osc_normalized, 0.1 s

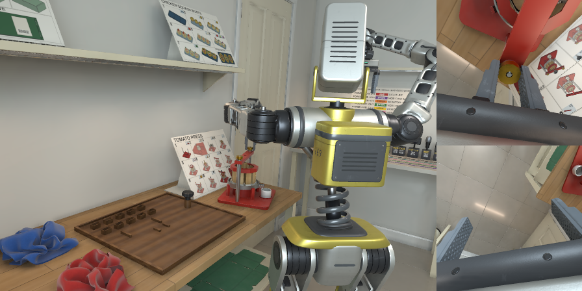R 378 -244 518, 0 0 -100, 0 100 0, 110. L 606 150 218, -1 0 -100, 21 98 0, 27. Base. Camera -881 429 522, 98 -8 -20, -7 -100 4

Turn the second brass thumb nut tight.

[0.000, 0.000, 0.000, 0.000, 0.000, 0.000, -1.00, 0.000, 0.000, 0.000, 0.010, -0.007, -0.007, 0.29, 0.000, 0.000, 0.000]
